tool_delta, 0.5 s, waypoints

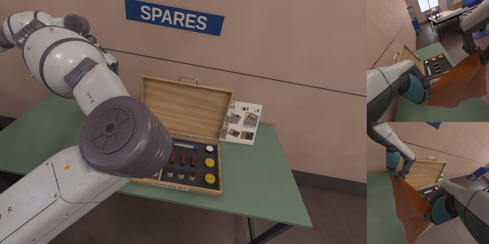R -307 442 570, -11 99 -3, 86 11 49, 0, tips 21 51 154, 30 64 155, 8 60 154. L -315 474 756, -6 98 -19, -100 -6 -1, 0, tips 18 -51 153, 31 -61 154, 4 -60 154. Base. Camera 928, 9 67 74, 99 -13 0

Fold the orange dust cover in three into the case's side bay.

R500505511501501527501t506541480i498472487m499487493 L499478478498486503500t508461481i497525487m503511494 B500500500
